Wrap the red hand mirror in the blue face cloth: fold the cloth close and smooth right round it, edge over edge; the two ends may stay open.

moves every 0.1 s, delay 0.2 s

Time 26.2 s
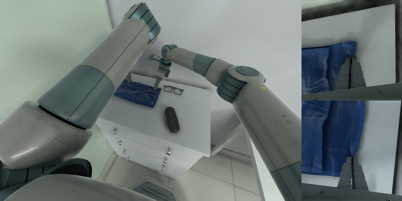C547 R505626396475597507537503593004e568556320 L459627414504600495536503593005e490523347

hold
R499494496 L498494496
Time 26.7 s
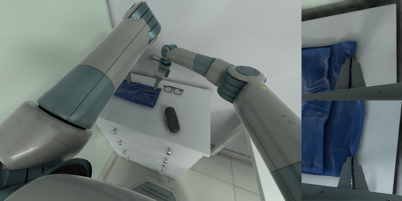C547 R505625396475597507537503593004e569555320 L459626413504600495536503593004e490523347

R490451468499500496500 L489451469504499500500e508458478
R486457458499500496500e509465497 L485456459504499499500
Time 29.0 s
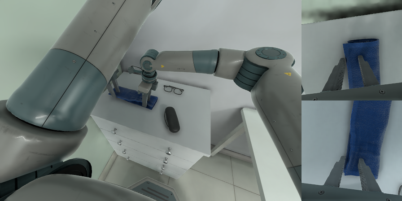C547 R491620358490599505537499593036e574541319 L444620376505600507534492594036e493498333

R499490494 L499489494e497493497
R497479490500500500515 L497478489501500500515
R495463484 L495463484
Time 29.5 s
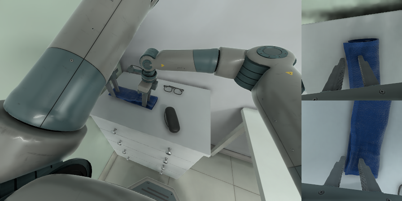C547 R490617356490599505537499593050e574538318 L443617375505600507534491594051e493493329

R496465487500500500500 L496464487
R497480493 L497480493500500500500
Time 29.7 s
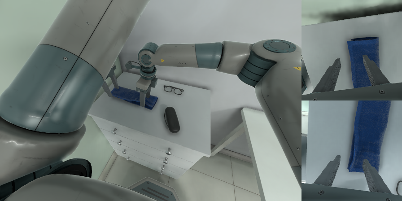C547 R490611354490599506537499593060e575535318 L443611372506600508534491594060e493490327

R499491496 L500491497
hold
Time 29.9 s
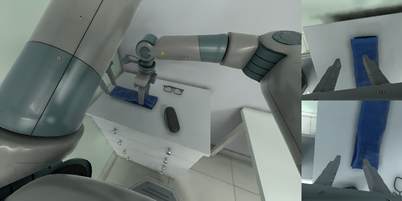C547 R488603352490599506537498593060e574530317 L441603370506599508534490594060e493486323

hold
hold
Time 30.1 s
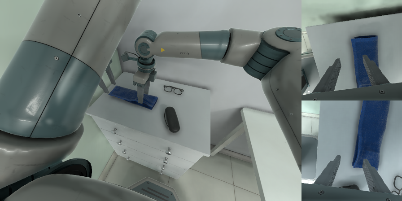C547 R488602351490599506537499593060e574530317 L441602370506599508534490594060e493485323

hold
hold
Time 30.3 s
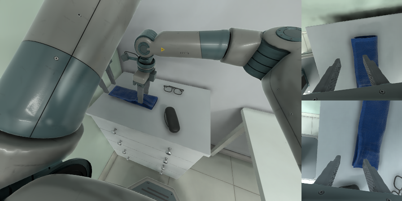C547 R488602351490599505537499593060e574530317 L441602370506599508534490594060e493485323

hold
R501499499
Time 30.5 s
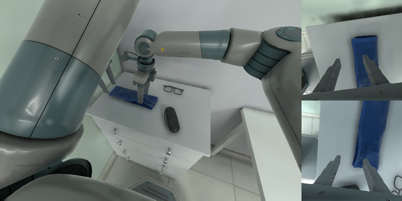C547 R488602351490599506537499593060e574530317 L441602370506599508534490594060e493485323

hold
hold
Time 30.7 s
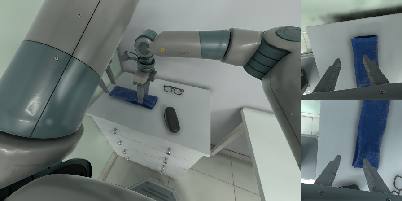C547 R488602351490599506537499593060e574530317 L441602370506599508534490594060e493485323

hold
hold
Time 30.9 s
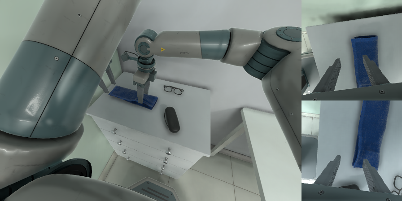C547 R488602351490599505537499593060e574530317 L441602370506599508534490594060e493485323

done
